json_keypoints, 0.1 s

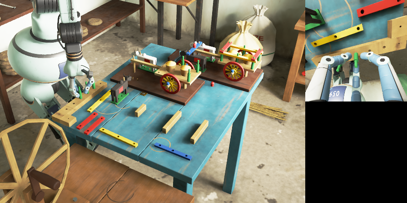R 272 -207 54, 0 0 -100, -72 -70 0, 26, tips 0 -21 146, 18 11 147, -19 11 147. Base. Camera 1123 -1082 849, -41 70 -58, 86 51 -1
{"arm": {"points": [272.3, -206.7, 173.7, 288.5, -190.8, 53.6, 255.2, -223.0, 53.8], "thumb": [0.0, -21.0, 146.5], "index": [18.0, 10.6, 146.6], "middle": [-18.6, 10.8, 146.7]}, "base": [0.0, 0.0, 0.000]}

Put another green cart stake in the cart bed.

{"arm": {"points": [271.8, -206.6, 173.2, 288.4, -190.6, 53.2, 254.9, -223.1, 53.3], "thumb": [0.0, -21.3, 146.5], "index": [18.5, 10.8, 146.6], "middle": [-18.8, 10.8, 146.7]}}
